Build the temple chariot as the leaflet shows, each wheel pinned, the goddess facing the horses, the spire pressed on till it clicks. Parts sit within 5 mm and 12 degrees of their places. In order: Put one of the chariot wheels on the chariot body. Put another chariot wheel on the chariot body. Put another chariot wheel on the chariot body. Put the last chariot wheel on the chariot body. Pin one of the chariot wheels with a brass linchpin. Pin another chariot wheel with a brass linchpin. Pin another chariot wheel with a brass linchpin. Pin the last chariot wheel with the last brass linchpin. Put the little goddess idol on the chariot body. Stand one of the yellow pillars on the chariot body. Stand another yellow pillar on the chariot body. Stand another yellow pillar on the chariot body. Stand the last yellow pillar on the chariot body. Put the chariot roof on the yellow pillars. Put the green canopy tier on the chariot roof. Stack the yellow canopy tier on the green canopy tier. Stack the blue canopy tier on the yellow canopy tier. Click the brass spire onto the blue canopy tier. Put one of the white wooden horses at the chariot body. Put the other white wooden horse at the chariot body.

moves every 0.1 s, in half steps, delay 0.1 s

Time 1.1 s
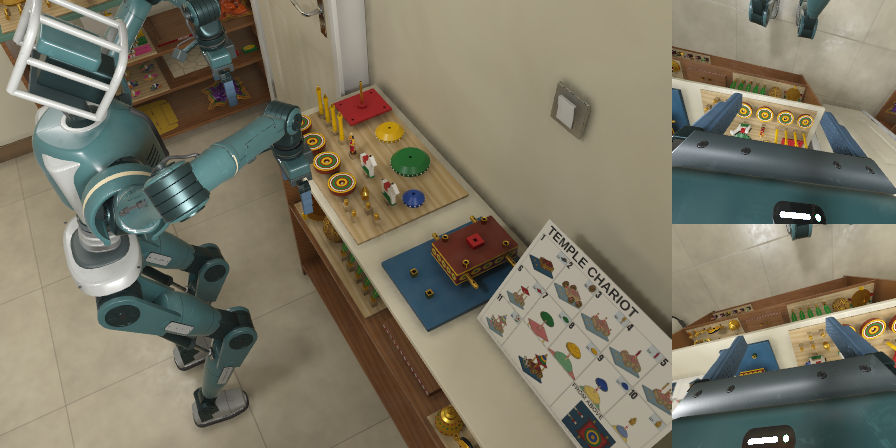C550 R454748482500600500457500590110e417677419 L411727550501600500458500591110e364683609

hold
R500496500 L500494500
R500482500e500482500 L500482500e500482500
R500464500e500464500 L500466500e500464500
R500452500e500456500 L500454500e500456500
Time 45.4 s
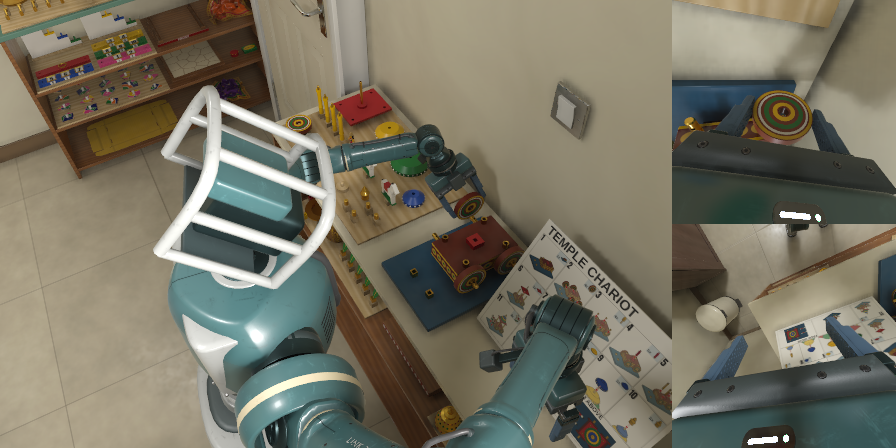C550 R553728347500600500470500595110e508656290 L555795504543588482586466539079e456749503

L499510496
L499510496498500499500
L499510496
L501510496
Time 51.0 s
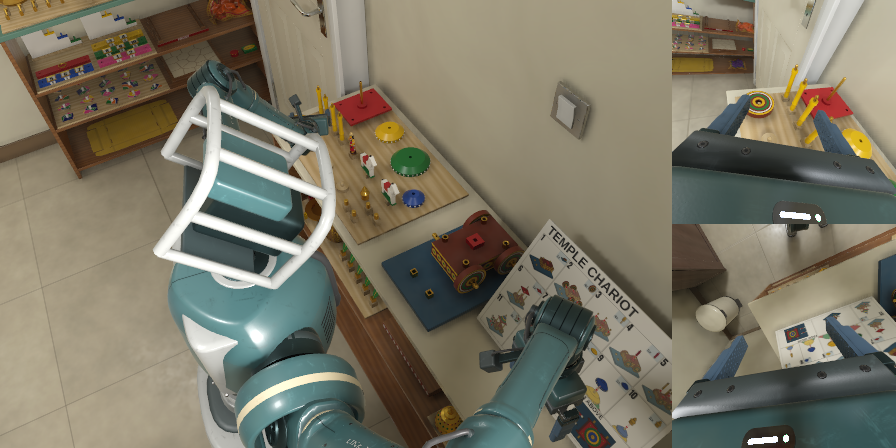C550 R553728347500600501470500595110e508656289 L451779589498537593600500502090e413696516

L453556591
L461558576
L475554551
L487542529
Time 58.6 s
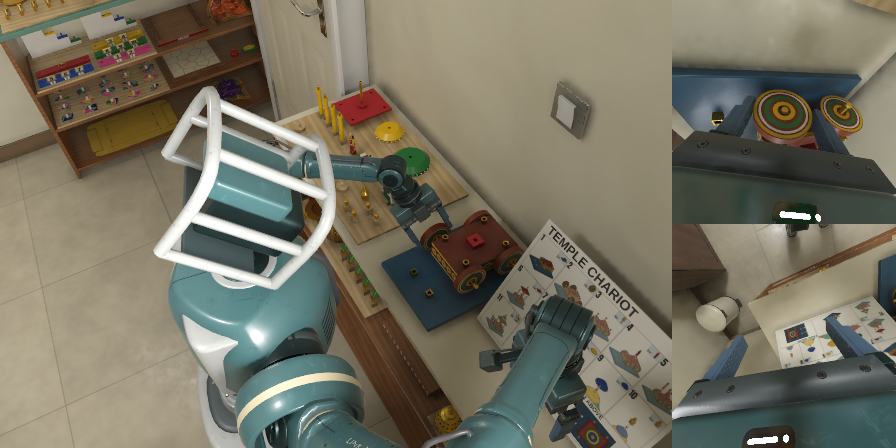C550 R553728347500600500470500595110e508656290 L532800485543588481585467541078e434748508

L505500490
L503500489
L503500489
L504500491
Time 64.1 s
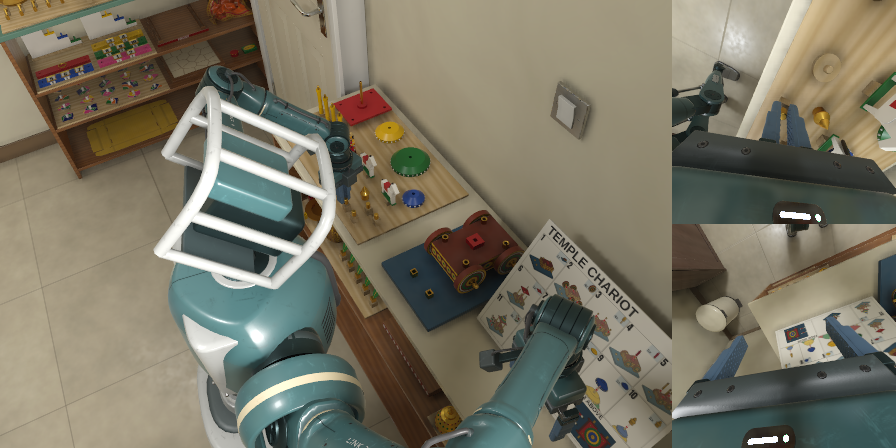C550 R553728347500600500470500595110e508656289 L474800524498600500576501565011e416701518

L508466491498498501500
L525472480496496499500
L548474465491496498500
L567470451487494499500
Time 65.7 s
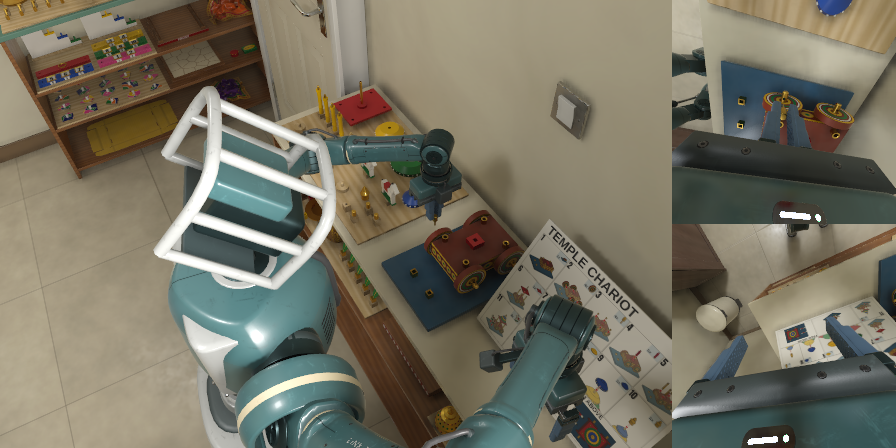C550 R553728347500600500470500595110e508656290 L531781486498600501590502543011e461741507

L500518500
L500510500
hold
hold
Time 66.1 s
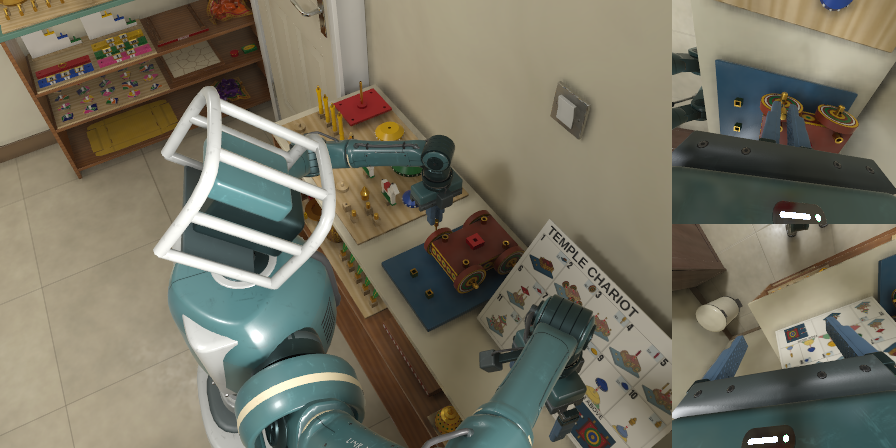C550 R553728347500600500470500595110e508656289 L531784486498600500590502543011e460743506

hold
L500502500
L500506500
L500510500
L501510498
L501510498
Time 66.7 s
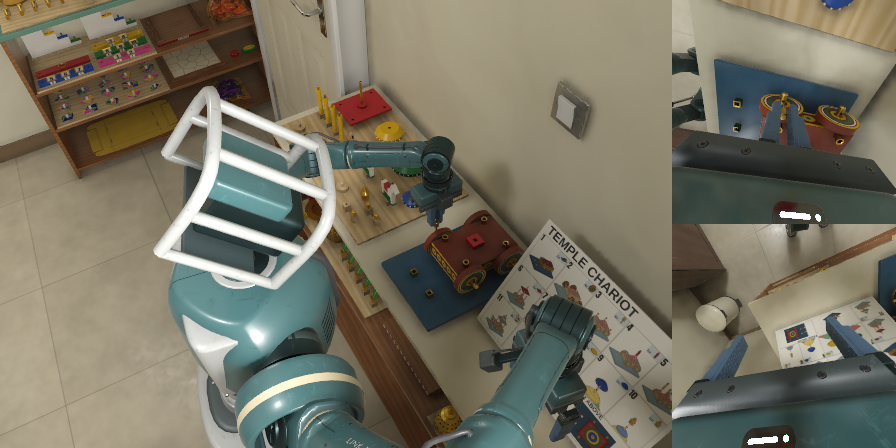C550 R553728347500600500470500595110e508656290 L531786486498600500590502543011e460743506

L500510500501500502500
L500510500
L502510499
L500510500
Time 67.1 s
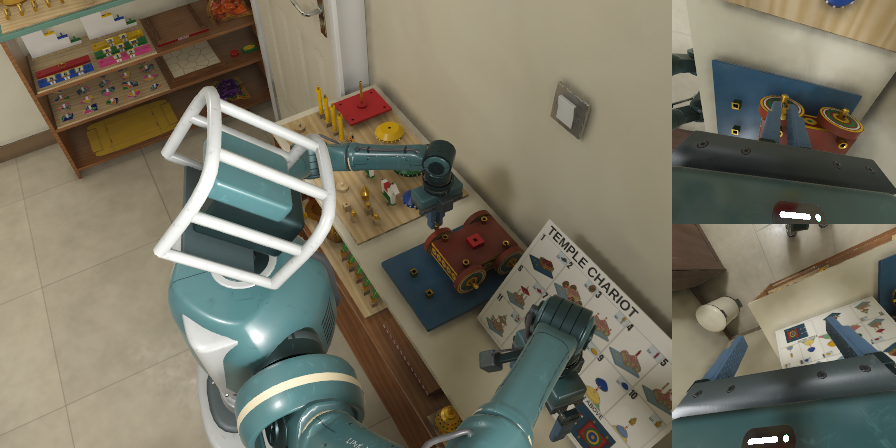C550 R553728347500600500470500595110e508656289 L531788486497600501590502543011e461744505

L500510500
L500510500
L500510500
L500510500
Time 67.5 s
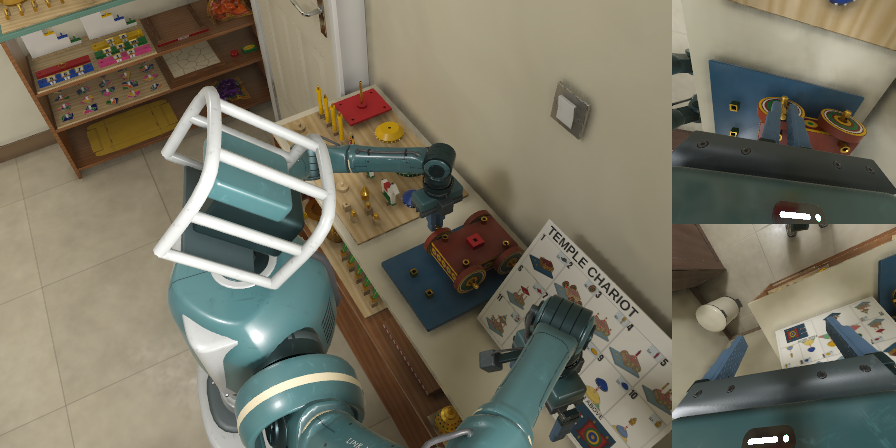C550 R553728347500600500470500595110e508656290 L531790485497600501590502543011e460745505

L500512500
L500512500
L500510500
L500510500
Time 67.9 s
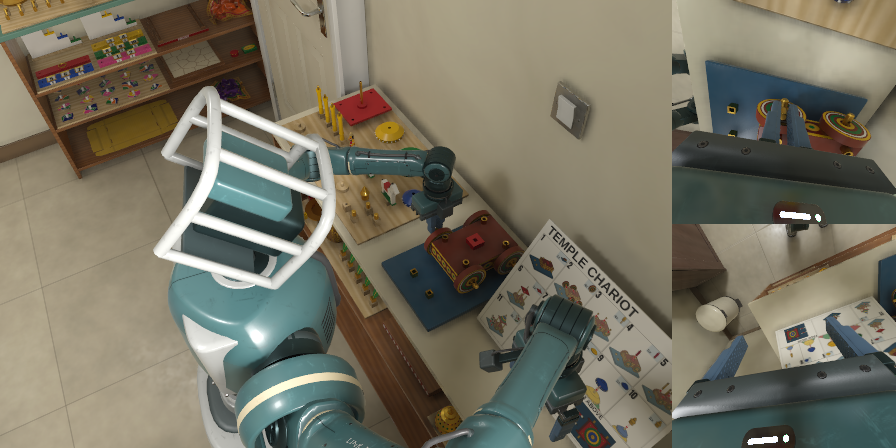C550 R553728347500600500470500595110e508656290 L531793485497600501590502543011e460745504

L500508500
L498506501
hold
hold
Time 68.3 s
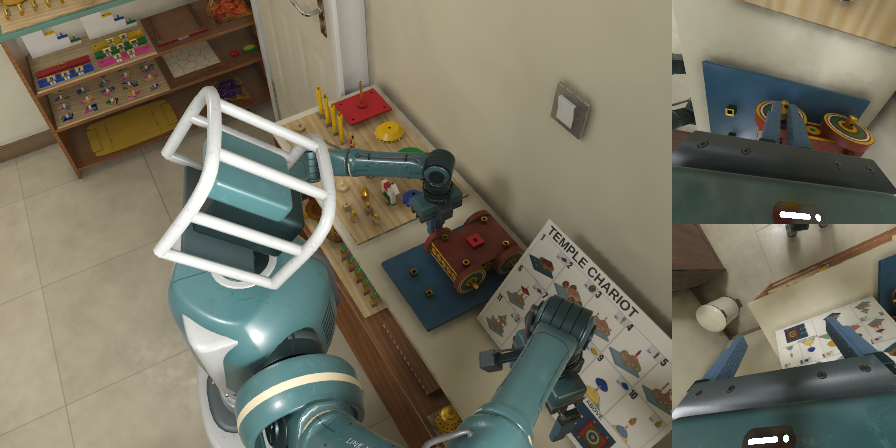C550 R553728347500600500470500595110e508656290 L531794485497600501590502543011e460746504

hold
hold
hold
hold
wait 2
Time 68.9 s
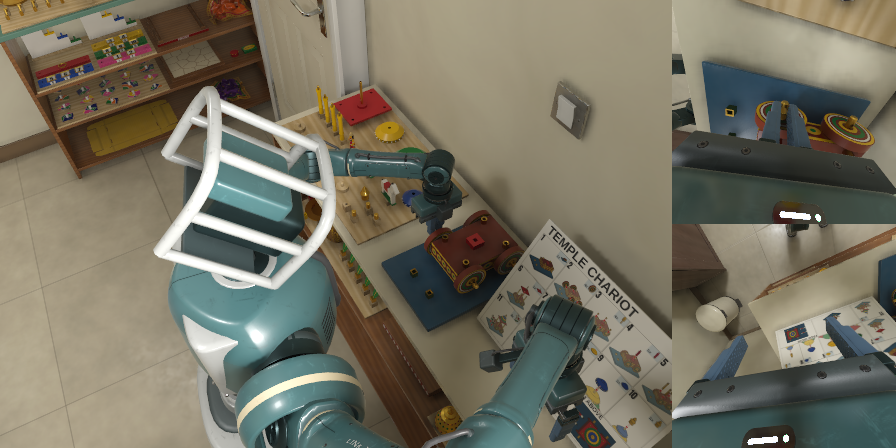C550 R553728347500600500470500595110e508656290 L531794485497600501590502543011e460746504

hold
hold
hold
hold
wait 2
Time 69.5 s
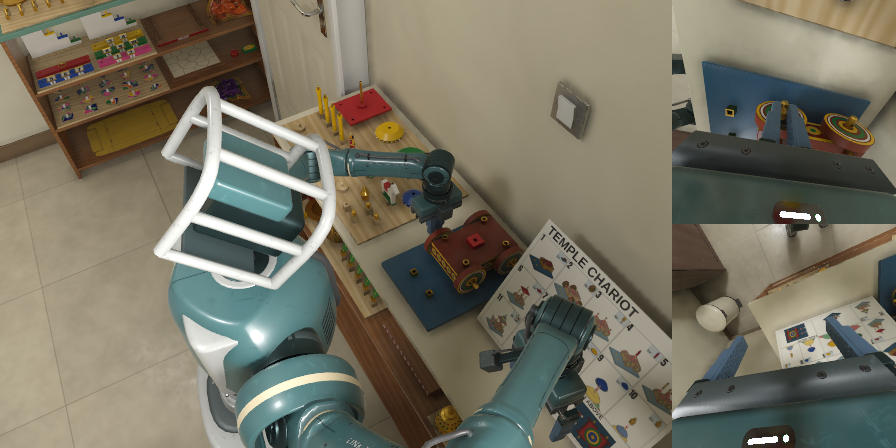C550 R553728347500600500470500595110e508656290 L531794485497600501590502543011e460746504

hold
hold
hold
hold
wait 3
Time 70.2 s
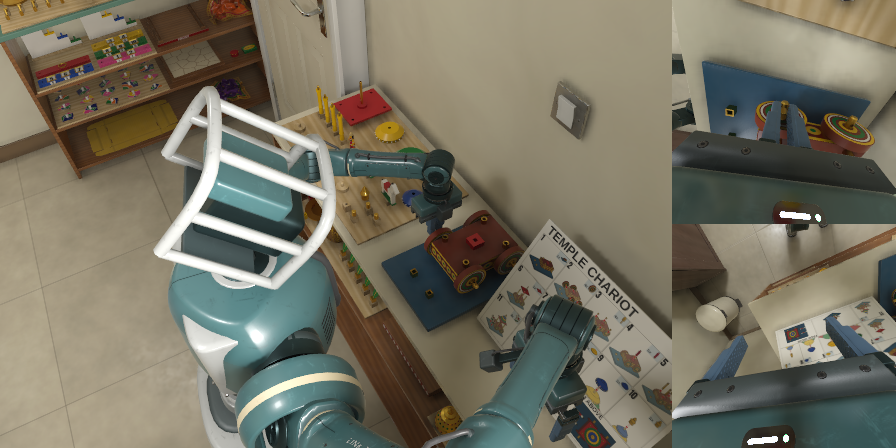C550 R553728347500600500470500595110e508656290 L531794485497600501590502543011e460746504

hold
hold
hold
hold
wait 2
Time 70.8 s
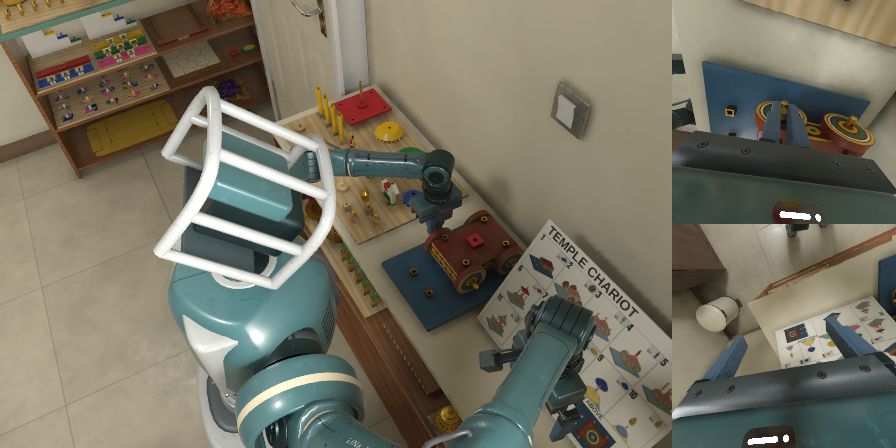C550 R553728347500600500470500595110e508656290 L531794485497600501590502543011e460746504

hold
hold
hold
hold
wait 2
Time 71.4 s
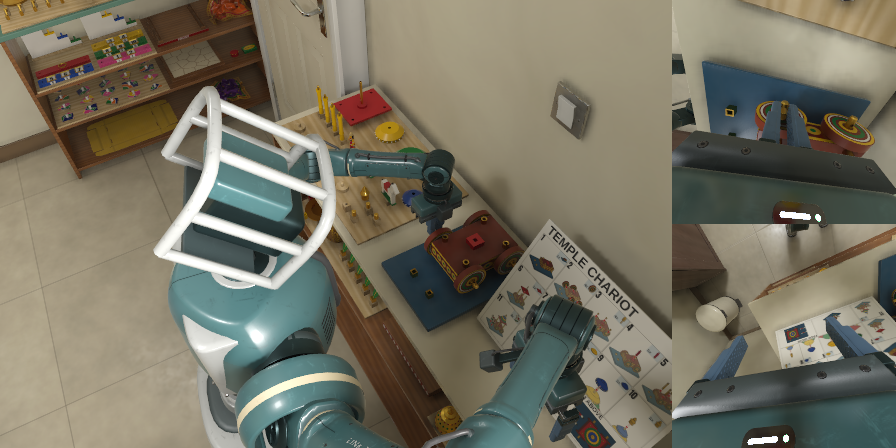C550 R553728347500600500470500595110e508656290 L531794485497600501590502543011e460746504

hold
hold
hold
hold
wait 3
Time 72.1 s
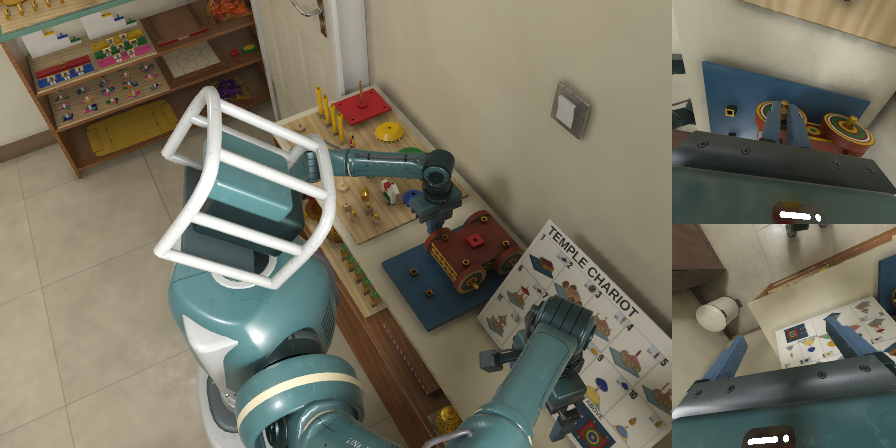C550 R553728347500600500470500595110e508656290 L531794485497600501590502543011e460746504

hold
hold
hold
hold
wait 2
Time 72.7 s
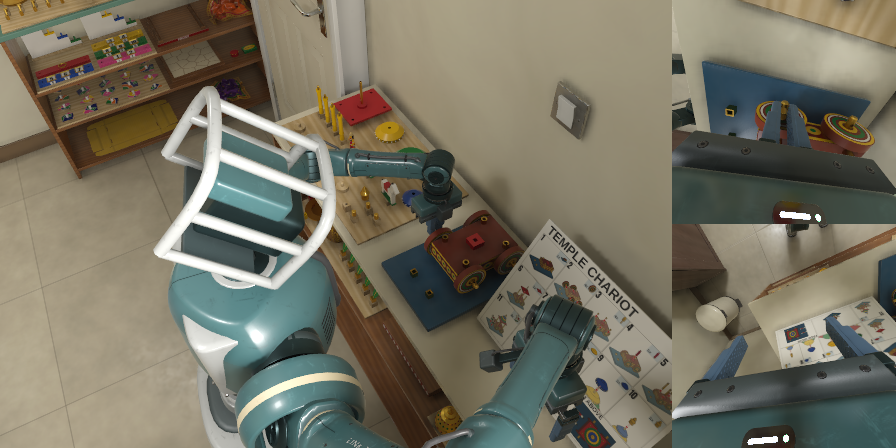C550 R553728347500600500470500595110e508656290 L531794485497600501590502543011e460746504

hold
hold
hold
hold
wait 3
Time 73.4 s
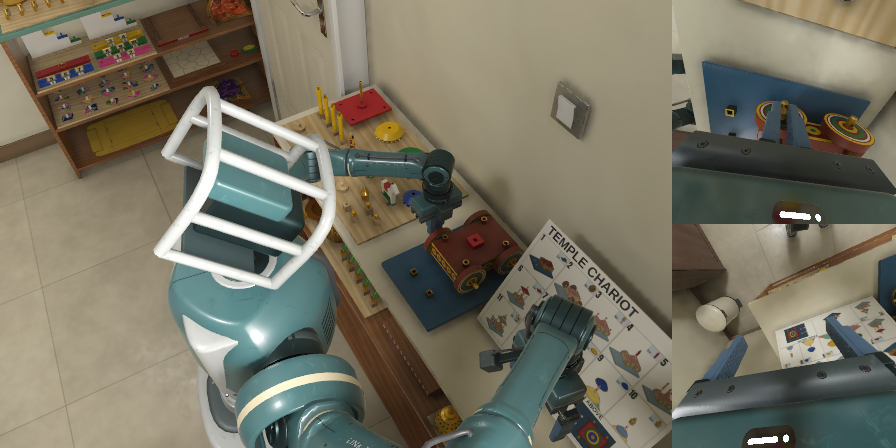C550 R553728347500600500470500595110e508656290 L531794485497600501590502543011e460746504

hold
hold
hold
hold
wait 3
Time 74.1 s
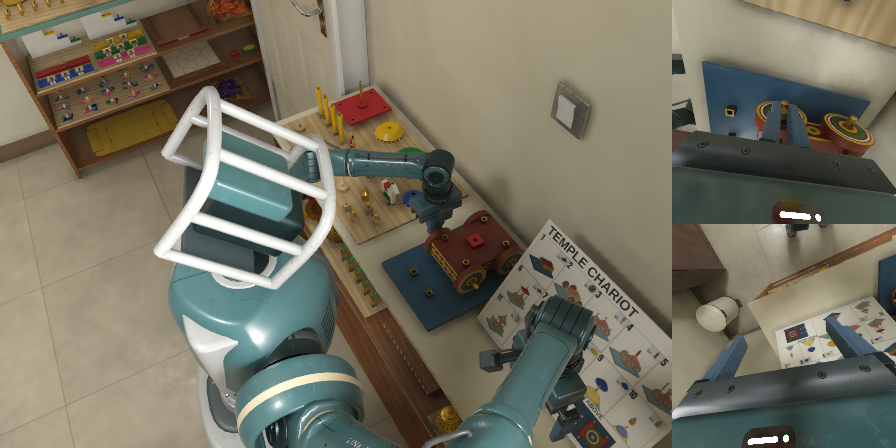C550 R553728347500600500470500595110e508656290 L531794485497600501590502543011e460746504

hold
hold
hold
hold
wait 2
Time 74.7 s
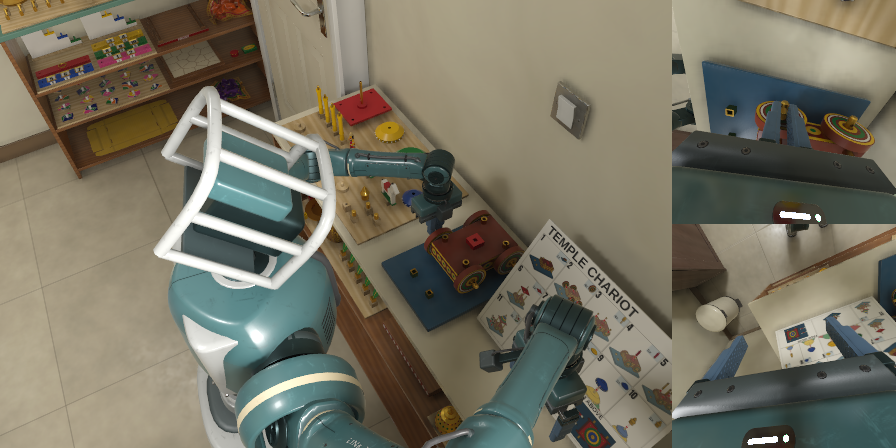C550 R553728347500600500470500595110e508656290 L531794485497600501590502543011e460746504

hold
hold
hold
hold
hold
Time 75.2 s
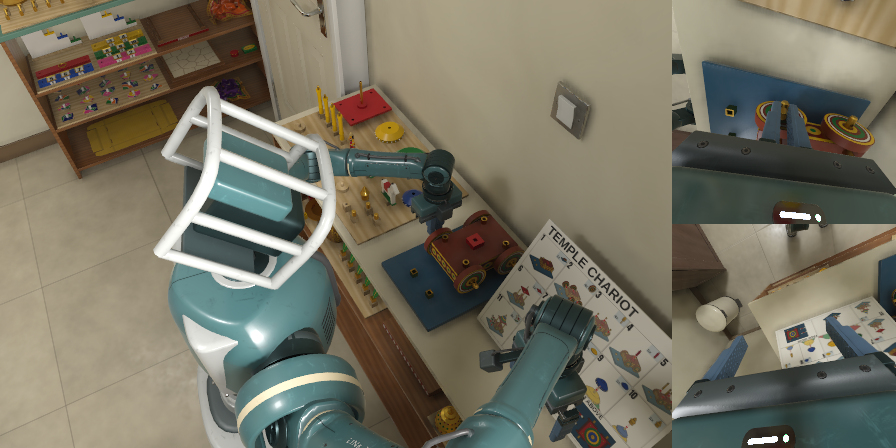C550 R553728347500600500470500595110e508656290 L531794485497600501590502543011e460746504

hold
hold
hold
hold
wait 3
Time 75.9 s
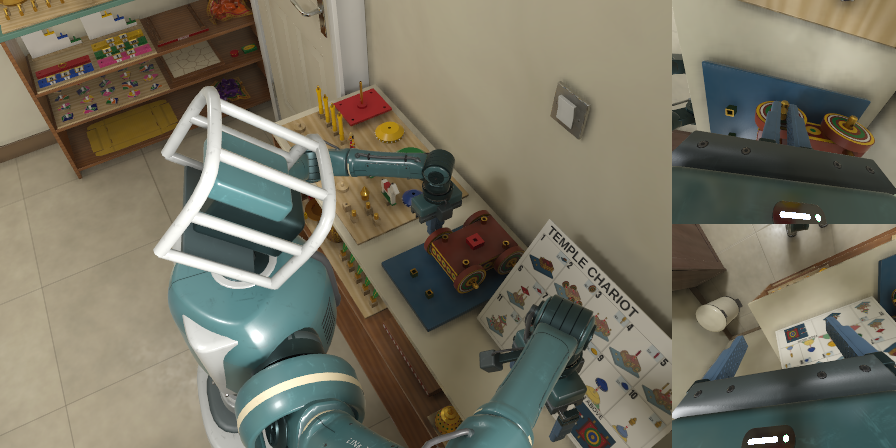C550 R553728347500600500470500595110e508656290 L531794485497600501590502543011e460746504

hold
hold
hold
hold
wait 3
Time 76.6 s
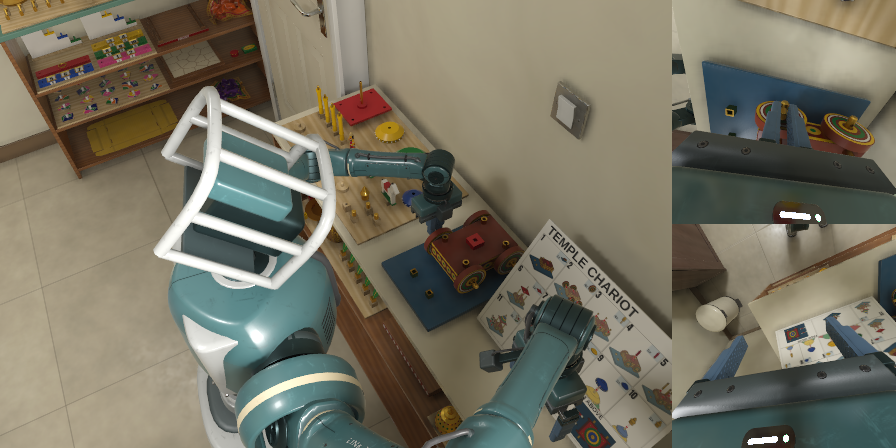C550 R553728347500600500470500595110e508656290 L531794485497600501590502543011e460746504

hold
L500500500500500500511
hold
hold
hold
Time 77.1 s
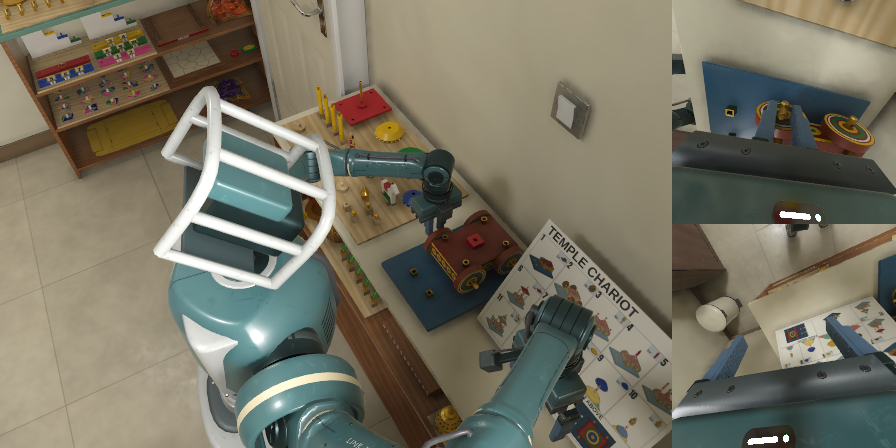C550 R553728347500600500470500595110e508656290 L531794485497600501590502543022e460746504

hold
L501488502
L499470502
L497462505
L497466505
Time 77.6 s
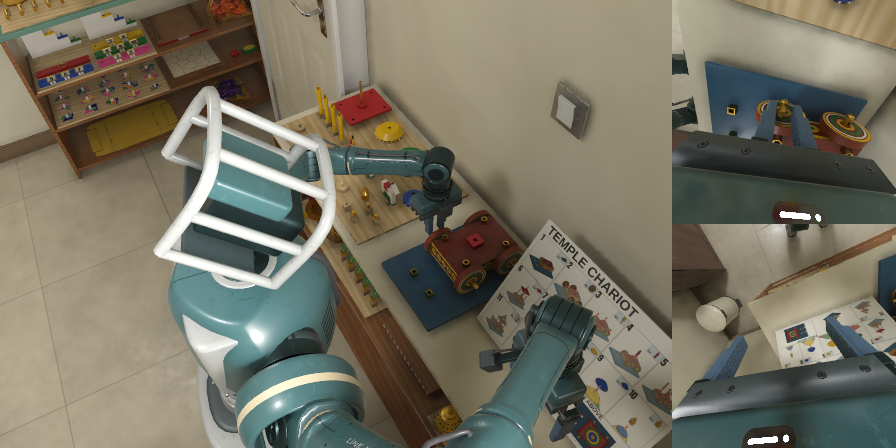C550 R553728347500600500470500595110e508656290 L531791486497600501590502543022e460745505

L484478511
L466490520500500500507
L441504534
L419512544
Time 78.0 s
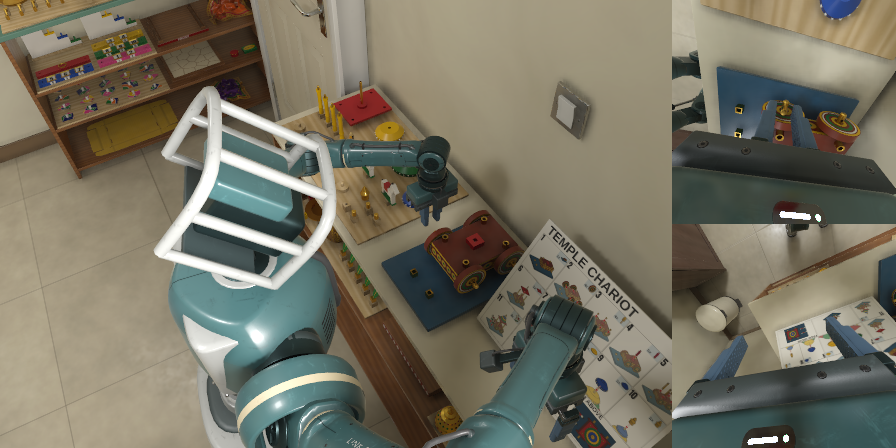C550 R553728347500600500470500595110e508656290 L527786488497600501590502543023e456743507

L409516551
L403518555
L403522555502500499500
L403524553
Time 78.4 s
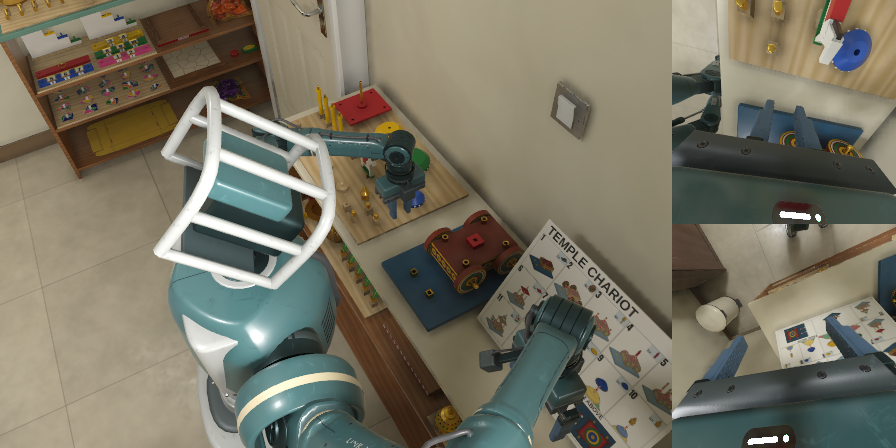C550 R553728347500600500470500595110e508656289 L508790499497600500590502543029e436735514

L410524549
L422524546
L436522537
L453516526
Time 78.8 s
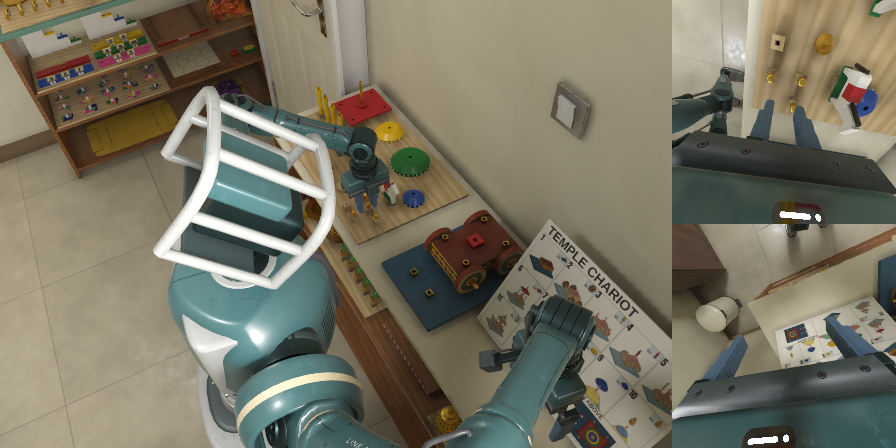C550 R553728347500600500470500595110e508656289 L488795510498600501590501544029e418717518

L471512517
L482508511
L492504507
hold
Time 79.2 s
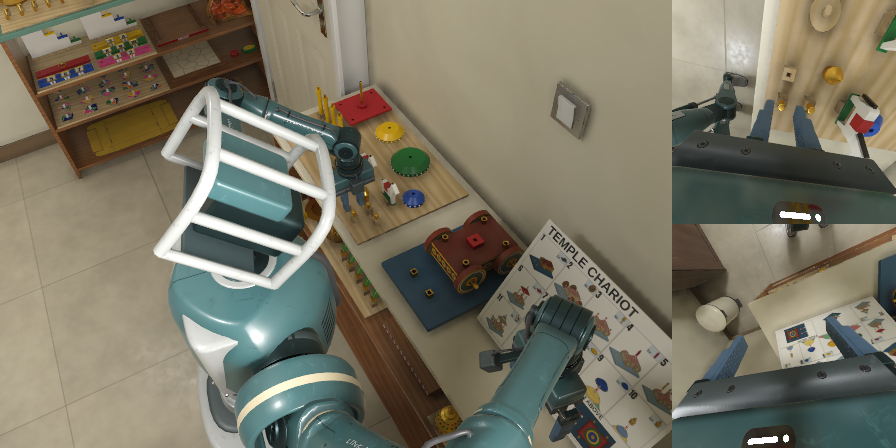C550 R553728347500600500470500595110e508656289 L481798514498600501590502544029e415708518

L500500500
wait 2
L499508498499500498500
L499520496
L499526496
